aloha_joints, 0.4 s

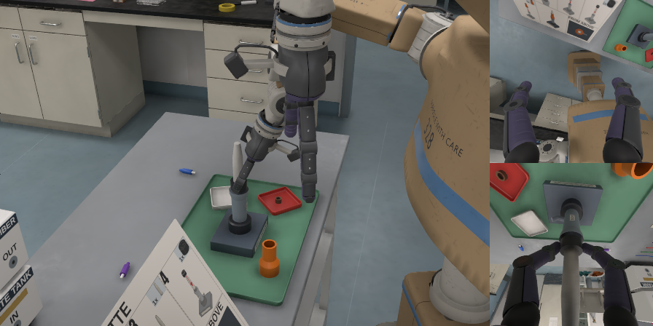R joints 109 27 -118 119 -72 -17 109, 424 -251 159, 38 -13 -91, 33 94 1, 28, tips 0 -23 145, 0 22 146. L joints 162 -2 -146 79 -60 80 -116, 369 176 482, 0 0 -100, 0 -100 0, 126, tips 0 75 146, 0 -74 147. Torso joints 586. Base. Camera 471 767 848, -5 -85 -53, -100 7 -2
[2.835, -0.035, -2.549, 1.375, -1.043, 1.402, -2.030, 1.00, 0.000, 0.075, 0.146, 0.000, -0.074, 0.147, 1.910, 0.472, -2.063, 2.074, -1.263, -0.300, 1.900, 0.22, 0.000, -0.023, 0.145, 0.000, 0.022, 0.146, 0.586, 0.000, 0.000, 0.000]

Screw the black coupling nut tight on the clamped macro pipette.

[2.833, -0.034, -2.548, 1.375, -1.044, 1.400, -2.029, 1.00, 0.000, 0.075, 0.146, 0.000, -0.074, 0.147, 1.945, 0.339, -2.125, 1.997, -1.283, -0.202, 2.192, 0.10, 0.000, 0.003, 0.134, 0.000, -0.014, 0.127, 0.586, 0.000, 0.000, 0.000]
